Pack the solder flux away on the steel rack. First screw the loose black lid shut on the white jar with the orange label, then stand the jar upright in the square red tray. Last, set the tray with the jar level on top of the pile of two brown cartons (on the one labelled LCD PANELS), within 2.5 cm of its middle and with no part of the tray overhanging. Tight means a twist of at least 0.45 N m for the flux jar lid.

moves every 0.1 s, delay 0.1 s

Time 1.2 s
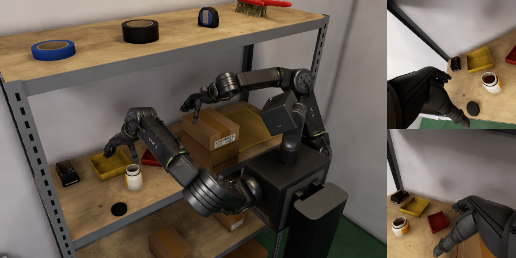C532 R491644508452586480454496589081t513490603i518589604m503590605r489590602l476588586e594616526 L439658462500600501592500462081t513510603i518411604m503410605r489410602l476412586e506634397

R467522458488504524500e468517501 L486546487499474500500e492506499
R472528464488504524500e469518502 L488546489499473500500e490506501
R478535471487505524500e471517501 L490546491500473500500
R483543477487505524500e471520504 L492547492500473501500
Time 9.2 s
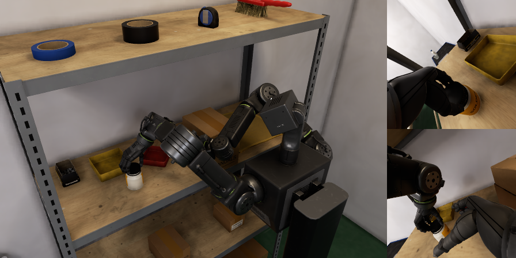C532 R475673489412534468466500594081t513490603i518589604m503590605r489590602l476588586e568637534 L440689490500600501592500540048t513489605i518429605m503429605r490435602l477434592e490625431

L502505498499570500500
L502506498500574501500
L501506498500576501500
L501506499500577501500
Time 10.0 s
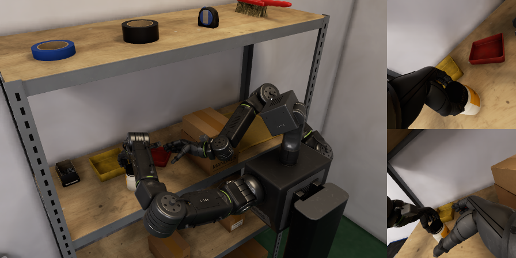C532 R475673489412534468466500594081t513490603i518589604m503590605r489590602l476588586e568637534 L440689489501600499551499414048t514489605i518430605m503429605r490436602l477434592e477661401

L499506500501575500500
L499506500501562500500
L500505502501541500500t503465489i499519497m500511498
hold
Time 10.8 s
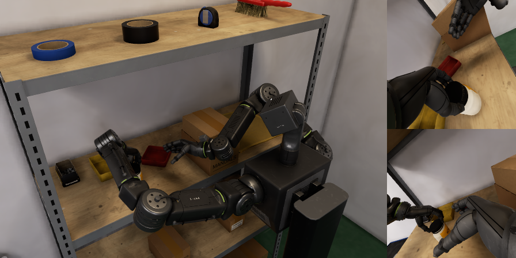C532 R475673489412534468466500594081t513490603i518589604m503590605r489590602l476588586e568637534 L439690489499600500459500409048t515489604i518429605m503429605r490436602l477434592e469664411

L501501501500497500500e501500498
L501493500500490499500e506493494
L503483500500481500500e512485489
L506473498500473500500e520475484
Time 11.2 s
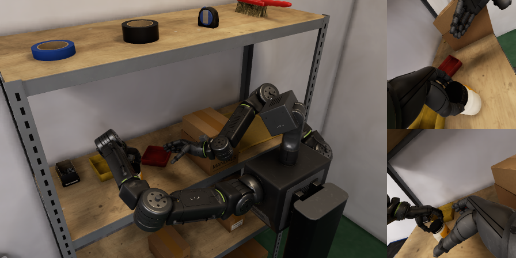C532 R475673489412534468466500594081t513490603i518589604m503590605r489590602l476588586e568637534 L439689489500600500464500407048t514489604i518429605m503429605r490436602l477434592e470664411

L512465495501467500500e526470480
L519463492501464500500t500466490e532468477
L524464490501462500500
L526466489500462500500e537469479
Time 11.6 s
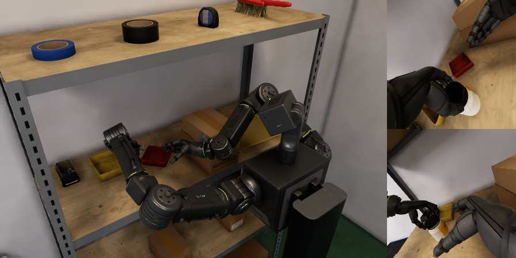C532 R475673489412534468466500594081t513490603i518589604m503590605r489590602l476588586e568637534 L442680488500600500497500400048t513489604i518429605m503429605r489435602l477434592e476655405

L527468490500462500500
L527470491500462500500
L529472493500463500500
L532474495500463500500m501512498r500505499e542468496
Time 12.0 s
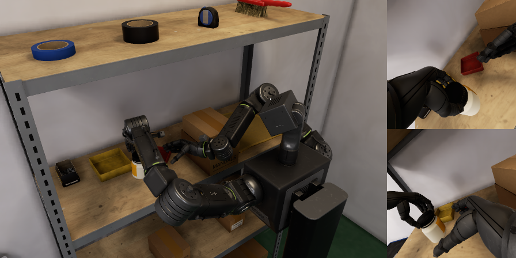C532 R475673489412534468466500594081t513490603i518589604m503590605r489590602l476588586e568637534 L450670485500600500537500407048t513489604i518429605m503429605r489435602l477434592e489645399

L534477498500463500500e535473500
L535480501501462500500e529477504
L536484505501462500500e525476509
L537487508501462500500e522476514
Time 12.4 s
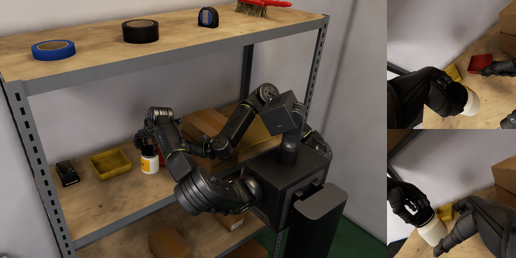C532 R475673489412534468466500594081t513490603i518589604m503590605r489590602l476588586e568637534 L460663484500600500570500428048t513489604i518429605m503429605r489435602l477434592e501635399

L537490511500463500500e518476519
L536491511500466500500e516477522
L532493510500470500500e515478522
L527495508501476500500e511483519
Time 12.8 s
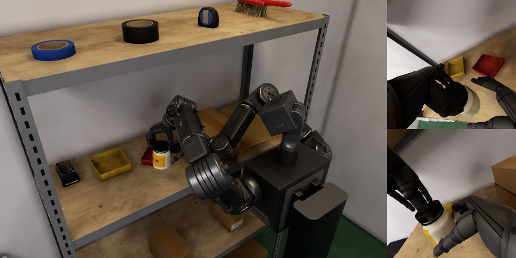C532 R475673489412534468466500594081t513490603i518589604m503590605r489590602l476588586e568637534 L470661488500600499592500460048t513489604i518429605m503429605r489435602l477434592e508627404

L519496506501483500500e505489514
L512498503
hold
hold
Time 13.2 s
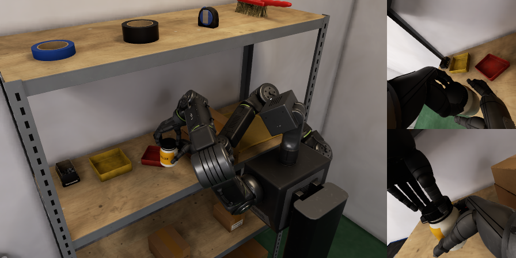C532 R475673489412534468466500594081t513490603i518589604m503590605r489590602l476588586e568637534 L476660489500600500597500477048t513489604i518429605m503429605r489435602l477434592e511623409

hold
hold
hold
hold
hold
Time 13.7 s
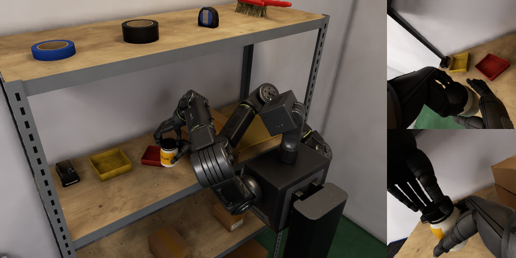C532 R475673489412534468466500594081t513490603i518589604m503590605r489590602l476588586e568637534 L476660489500600500597500478048t513489604i518429605m503429605r489435602l477434592e511623409

hold
Rt500505501i500495501m500494500r500495500l500496502 L502498499500501500500
R501500499t500511501i500489501m500489500r500489500l500492504 L502498499500502500500t500466490m502512498r501504499
Rt500511501i500487501m500488500r500488500l500492504 L502498500500503500500
Rt500512500i500489500m500488500r500488500l500494503 L502499500500505500500
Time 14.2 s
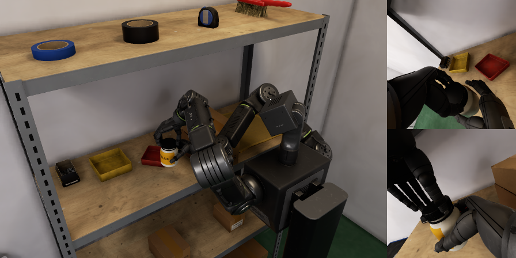C532 R475673489412534468466500594071t513497605i518580606m503581605r490582602l476582589e568637534 L476660489500600500597500476048t512489604i519429605m504428605r489435602l477434592e511623409

Rt500512500i500489500m500488500r500488500l501493502 L502499500500512500500
Rt500503500i500501500m500501500r500496500l501495502 L503499499500522500500
Rt500517500i500495500m500500499 L502499498500539500500e469533476
Rt500532497i500488500m500497499r500498500 L502499498500555500500e464541472
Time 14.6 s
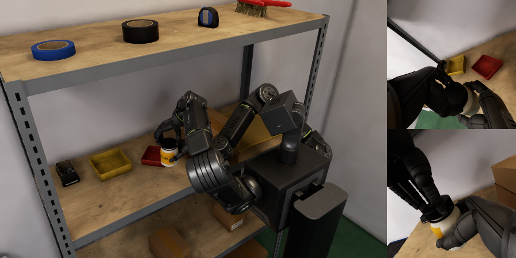C532 R475673489412534468466500594061t513501604i518574606m503575605r489573602l477575592e568637534 L476660490501600500593499463048t512489604i519429605m504428605r489435602l477434592e508626406

Rt501536495i500484499m500493499r500496500 L501499498500567500500e465544474
Rt502536494i499481498m500490499 L502499498501573500500e464542482
Rt502536493m500489499l500497500 L502499499501575501500t502466491i498520497m500512498r501505499e458542494
Rr501495500 L502498500501575501500e457536505
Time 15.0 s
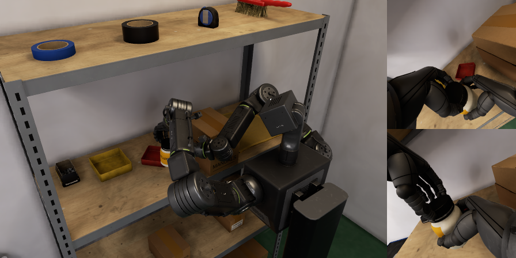C532 R475673489412535468466500594058t513504605i517574605m503575605r489575602l477574592e568637533 L476660489501600499549499413048t512489604i519429605m504428605r489435602l477434592e497638399

Ri500481498 L501499500501570500500
L500499500502561500500e465521519
L501499499502543500500
hold
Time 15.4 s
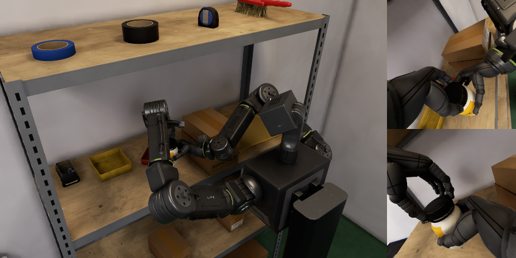C532 R475673489412534468466500594058t513504605i518574605m503575605r490575602l477571592e568637534 L476660489500600499479499402048t512489604i518429605m503428605r489435602l477434592e484647402

hold
Lt503465490
hold
hold
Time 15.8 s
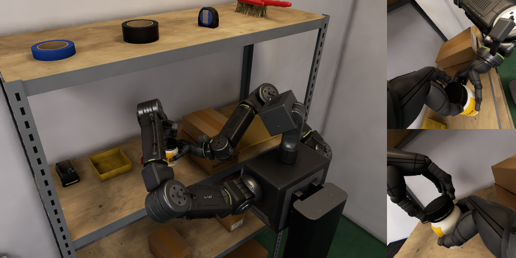C532 R475673489412534468466499594058t512504605i518574605m503575605r490575602l477572592e568637534 L476660489500600500466500406048t512489604i518429605m503428605r489435602l477434592e482649404

hold
hold
L502498501500499500500t501482497i499510499m500506499r500502500
L502498501500497500500t501500500i500501500m500501500r500501500
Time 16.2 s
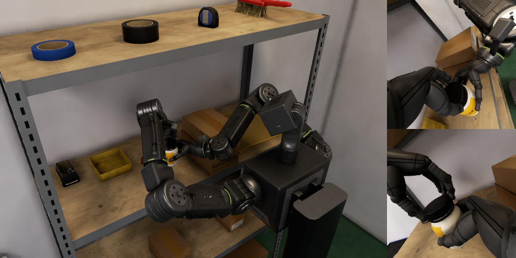C532 R475673489412535468466500594058t512504605i518574605m503575605r490575602l477572592e568637534 L475660489500600500466500406048t513489604i518429605m503428605r489435602l477434592e482649404

Lt500501500i500499500m500499500r500499500l500499500
L502498500501495500500t500501500i500498500m500498500r500498500l500498500
L502498500501488500500t500501500i500497500m500497500r500497500l500497500
L502499500500478500500t500501500i500497500m500497500r500497500l500496500
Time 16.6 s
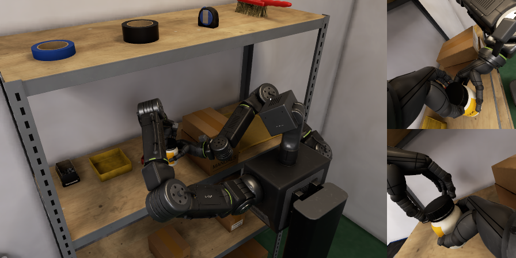C532 R475673489412534468466500594058t513504605i518574605m503575605r490575602l477572592e568637534 L476660489500600500469500405053t513493604i518427605m503427605r489434602l477432592e482648404

L503499501500461500500t500509500i500492500m500492500r500490500l500489499e529483484
L503499501499445500500t500512500i499489500m500489500r500486500l500487497
L503499500500433500500t500509500i499493500m500492500e559459486
L503498500500428501500t500503500i499499500m500498500e554460496
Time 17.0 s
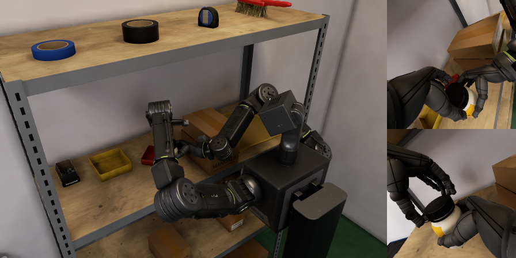C532 R474674489412535468466500594058t513504605i517574605m503575605r490575602l477572592e568637534 L475660490501600499510499401073t512502605i518417605m503417605r489421602l477420590e489644400

L502499500501428501500i500502500m500502500e545463507
L501499501501433501500e533467516
L500499501501452501500
L500499501501472501500
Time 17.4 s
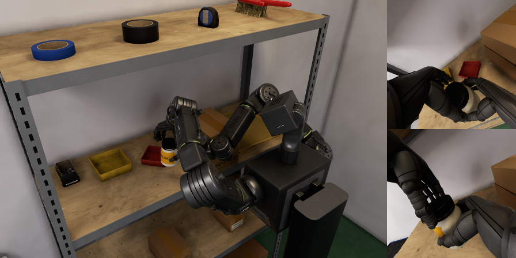C532 R475673489412534468466500594058t513504605i517574605m503575605r490575602l477572592e568637534 L476659490501600499575499433073t512504605i518418605m503418605r489418602l477419589e504632400

hold
hold
hold
hold
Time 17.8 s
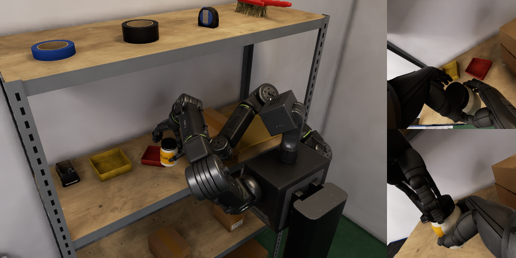C532 R475674489412534468466500594058t513504605i517574605m503575605r490575602l477572592e568637534 L475659490501600500585499447073t512504605i518418605m503418605r489418602l477419589e508628403

L502499500500501500500t500497500i500502500m500503500r500503500l500503501
L502499500500502500500t500492500i500508500m500508500r500508500l500508503
L502499500500503500500t500489500i500511500m500512500r500512500l500512502
Lt500489500i500511500m500512500r500512500l499512501
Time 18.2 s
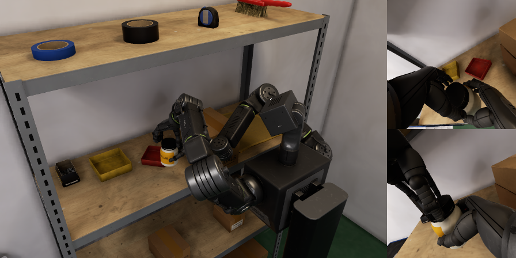C532 R475673489412534468466500594058t513504605i517574605m503575605r490575602l477571592e568637534 L475659490501600500584499446062t513498605i518424606m503423605r489424602l477426592e507628403

L502499499500503500500t500489500i500511500m500512500r500511500
L502499499500504500500t500496500i500502500m500501500r500503500l500499499
L503499500500511500500t501482498i500507499m500502499
L503499500500519500500t502468494i499514498m501506498
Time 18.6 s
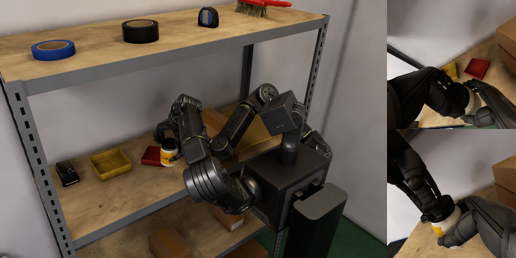C532 R475673489412534468466500594058t513504605i517574605m503575605r490575602l477571592e568637534 L475659490501600500582499443051t513493605i518429606m503430606r489434602l477433592e506629403

L502499499500528501500t501466492i499517498m501509498
L502499499501533500500t501466491i499521497m501513498r500501500l500501500e473527489
Rt500534493i500480498m501489499 L502499499501535500500i500522497r500504500l500504500e476525491
L502499499501535500500i500522496m501514497e482519494
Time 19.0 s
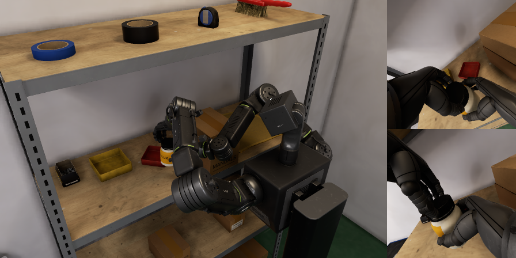C532 R475673489412534468466500594058t513505605i517575605m503575605r490575602l477572592e568637534 L476659490501600500563499422048t514490605i517429605m503429605r489434602l477432591e499635400

L503499500501534501500l500502500
L503499500500533501500t500466490r501505499
L502499500500533500500e479518502
L501499499500533500500t496465490r500502500e481515504
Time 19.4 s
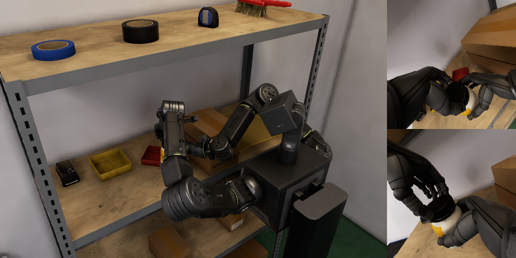C532 R475673489411534469466500594058t513505605i518575605m503575605r490575602l477571592e568637534 L476659490500600500532500405048t517490605i518430605m503431605r489438602l477435591e493641398

L501499499501533500500m501512498r500499500
L502499499501533500500t492466490i500522496
L503499499501528500500
L502499499501521500500t489466490r500503500
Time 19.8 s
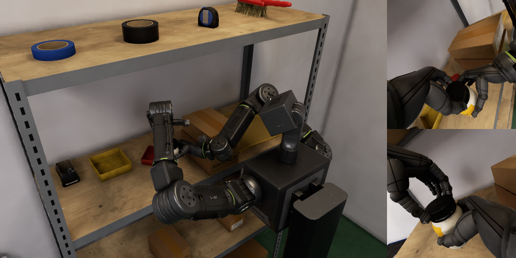C532 R475673489411535469467499594057t513505605i518573605m503575605r490575602l477572592e568637533 L476659489500600500499500400047t520490605i517429605m502431605r490438602l477435591e487646400

L502499499501516500500
Rt499534493i499483499r500494500l500497501 L502499499500514500500t487467490m503511497r500502500
L503499499500513500500t486467490r500498500
L502499499500512500500
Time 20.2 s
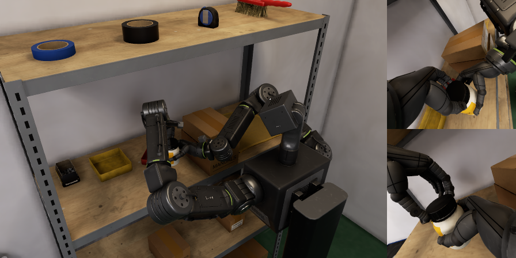C532 R475673489411535470467499595055t514506605i517572605m504574605r489575602l477573592e568637533 L476660489501600500482500402047t520489604i517428605m502431605r489439602l477435591e483649402

L502498499500511500500t485468490r500499500
R502499500500500500500t498533494i500484499m500491499l501498500 L502499500500498500500t485468490r500502500
hold
Lt486468489i501524496m503513497
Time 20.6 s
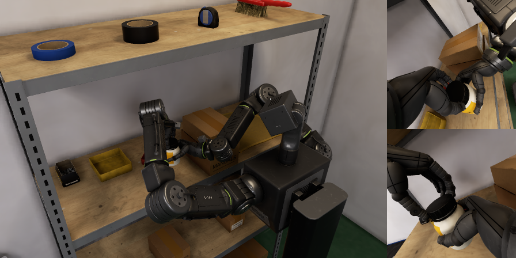C532 R474673489411535471469499595054t514506605i517572605m503573605r489575602l477573592e568637532 L476660489501600500477500403048t516489604i517428605m502430605r489438602l477435591e482649403

R503499499
L502499499
Rt498520498i500490500m500495500r501496500
R503499500t499503500i500498500m500499500r500499500l500499500 Le502497500
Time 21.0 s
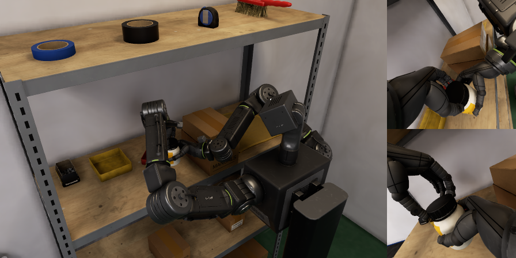C532 R474673489411535472469499595054t514506605i517572605m503573605r489575602l477573592e567637532 L476660489501600500481500402048t514489604i518429605m503430605r489437602l477435591e483649403

R504499500t500499500i500501500m500501500r500501500l500501500 L502498499
Rt499499500i500502500m500502500r500503500l500502500 L502497499t492467490i500522497r501503499e507492499
R505498501t499500500i500502500m500502500r500504500l500502500 Lt500467491i499519497r501506499e507493499
R506498501t499500500i500501500m500502500r500504500l500502500 Lt508468494i498516498r501507498
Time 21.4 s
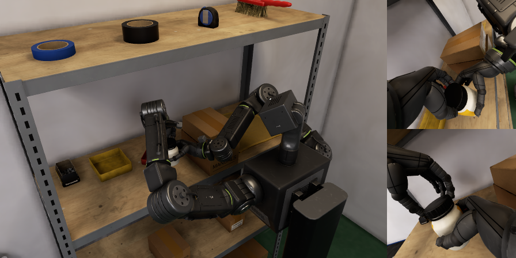C532 R475673489411535471468499595061t515502604i517575605m503576605r489576602l477575591e568637532 L476660489501600500480500402046t498490602i520433605m506429605r489435603l477435591e483648402

R507497502t499494500i500506500m500507500r500507500l500507498 L497498499t513470495i497514498m499512497
R509497502t498489499i501509500m500512500r500510500l500510496 L484500497500502501500t514471495i497513498r500506499
R509491502t499487498i501512499m500512500r500507500l500510495 L470502499500504501500t512470495m498511498
R509479501t499493499i501506500m500507500r500506500 L458505509500506501500t510468494i498515498
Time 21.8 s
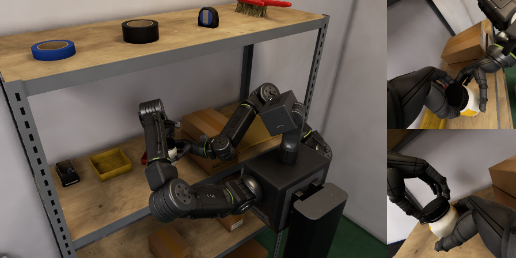C532 R476673490411535470468499595078t513494604i517584605m503585606r489586602l477582589e569637533 L473659489501600500479500402048t505492604i519432605m505430605r489437602l477435591e484647403

R509464502i500503500l499504498e518482500 L458509524500508500500t507465492i498517497
R510448505i500501500e528472495 L470513543500508500500t506464491i498518497m500511498r500501500
R514438512500500500500e534470498 L486516557500508501500i499519497
R520437522500502497500 L499518566500508501500i499520497
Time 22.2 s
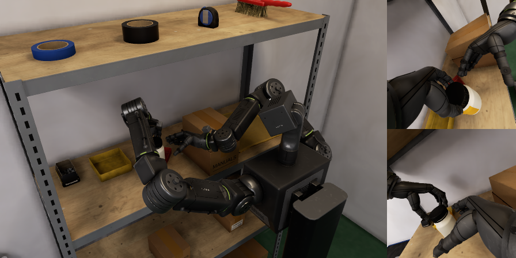C532 R478662491411535470468499595081t513489603i518589604m503590606r489590602l476587586e574632534 L461662496501600500471500404048t510491604i518430605m503430605r489438602l477435591e480645410

R527442533501504495500 L504520569500507501500t505465491
R532452544501505492500 L504523569501507501500e484494559
R535463552502506491500 L500526567501507501500e481505558
R540470555502507490500 L496528561501507501500e479513555
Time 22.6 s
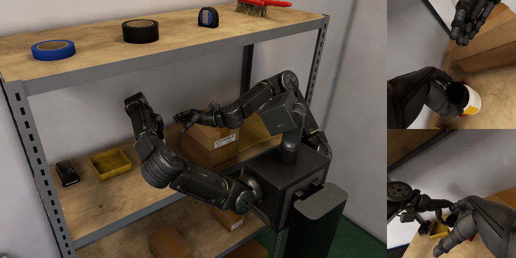C532 R486645501412540474472500596081t513489603i518589604m503590606r489590602l476588586e586625537 L461668517500600499464499407048t511491604i519430605m503430605r489438602l477435591e476639427

R546475555502507490500e553490519 L493527552501506500500e481517549
R554478551502507489500e558490516 L493523540502505500500e484519540
R561481547502507489500e560494514 L495517528e488517529
R568484540502507489500e561497512 L499510516e492512518
